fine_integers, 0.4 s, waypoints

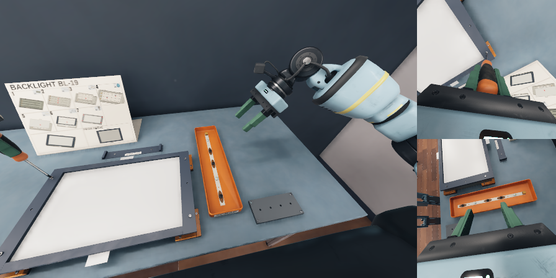R 521 -190 215, 1 65 -76, 100 0 1, 62. L 528 481 203, 0 0 -100, 71 71 0, 29. Base. Head -10 45. Camera 182 -14 492, 70 -13 -70, -18 -98 0
52098,-18977,21492,-18144,-18191,-6722,6162,52815,48078,20282,11992,28990,-28,2902,0,0,0,-1781,7802

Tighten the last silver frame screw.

52108,-18988,21484,-18116,-18194,-6706,6162,52785,48058,19881,11994,28988,-15,33,-5,9,0,-1777,7802
